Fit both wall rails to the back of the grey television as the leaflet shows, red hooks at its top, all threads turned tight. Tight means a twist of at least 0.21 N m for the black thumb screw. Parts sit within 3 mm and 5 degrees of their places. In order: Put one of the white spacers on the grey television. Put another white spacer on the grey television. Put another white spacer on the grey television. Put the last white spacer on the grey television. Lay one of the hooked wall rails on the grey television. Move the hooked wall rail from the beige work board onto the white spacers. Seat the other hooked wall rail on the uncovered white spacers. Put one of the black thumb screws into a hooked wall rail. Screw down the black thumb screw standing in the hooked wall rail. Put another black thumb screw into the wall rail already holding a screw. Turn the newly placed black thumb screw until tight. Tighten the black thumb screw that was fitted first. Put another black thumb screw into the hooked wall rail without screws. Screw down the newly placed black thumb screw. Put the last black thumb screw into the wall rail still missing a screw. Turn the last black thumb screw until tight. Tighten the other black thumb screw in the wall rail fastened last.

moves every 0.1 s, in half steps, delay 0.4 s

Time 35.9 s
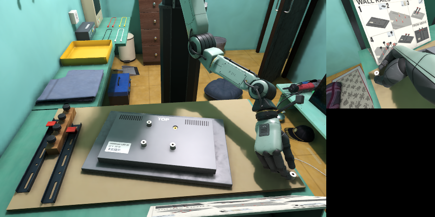C540 R599641341551574457436500423014t520532649i520579651m508552589r486549580e544591466

Rt500504500i501493500
Rt500503499i500495498r500500499
Rt501508497i501491496m500500497r500500497
R500494500t501514496i502488495m500499496r500500496
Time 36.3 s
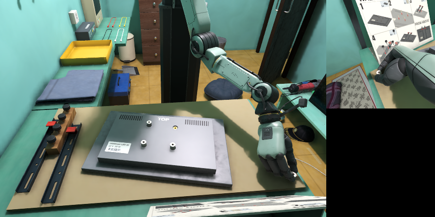C540 R600642339551574457436500423005t520538649i521572651m508552590r486549580e546589463

R499484501
R492476506i502488496m500500496r500500497
R478470513500498500500m500500496r500500497
R459466522t502513496m500500496r500500497
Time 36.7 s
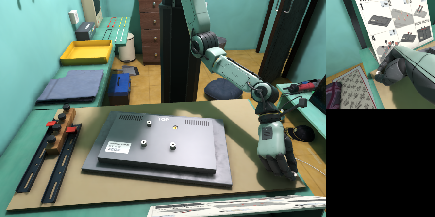C540 R600642339551574457436500423004t520538649i522569650m508552588r486549578e546589463

R441466530500496500500m500500496r500501497
R428470538m500500496r500501497
R419472543500496500500
R416476546500494500500m500501497r500501497
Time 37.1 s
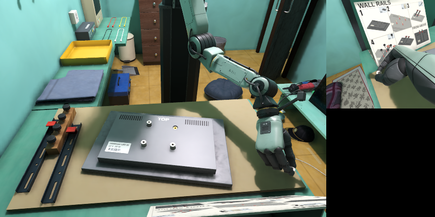C540 R597636341552574458437500423003t519539649i522569650m508552583r486549574e544591466

R416480546500494500500
R413484546500496500500
R413488546500496500500m500501499r500501498
R413492546500494500500
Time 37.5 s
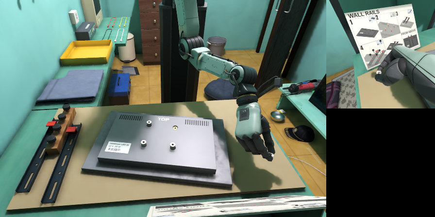C540 R580630350553574459439500421003t519539648i522569650m508552578r486550570e534597477

R413496546500494500500
R413500546500496500500
R413502546500496500500
R415504547500496500500
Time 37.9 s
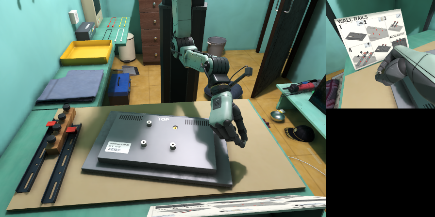C540 R561626360554574461442500418003t519539648i522569650m508554576r486551568e526602490

R415506547500496500500
R413508546500494500500
R413510546503494500500
R413508546501496501500
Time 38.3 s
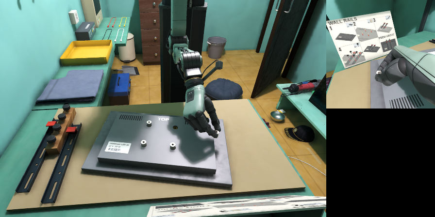C540 R542626371556574463445500416004t519539648i522569650m508554576r486552567e521603502

R416510546500496500500
R422508543500496500500
R431506538501496501500
R449504527
